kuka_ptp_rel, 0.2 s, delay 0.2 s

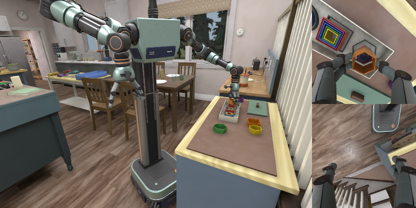R joints -19 111 130 -86 62 133, 363 -368 309, 0 0 -100, 0 100 0, 126, tips 0 -75 146, 12 74 147, -12 74 147. L joints -21 61 92 60 -70 -32, 337 533 78, 0 0 -100, -83 56 0, 47, tips 0 32 145, 12 -32 146, -12 -32 146. Torso joints 842. Base. Camera 968 -616 534, -78 51 -36, 56 82 -5

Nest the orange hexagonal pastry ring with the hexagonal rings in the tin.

R: PTP_REL {A1 -0.02, A2 0.06, A3 -0.01, A4 0.03, A5 -0.05, A6 0.00}
L: PTP_REL {A1 0.57, A2 -1.18, A3 -0.59, A4 -0.98, A5 -0.30, A6 -0.55}
L: GRIP(32.7)
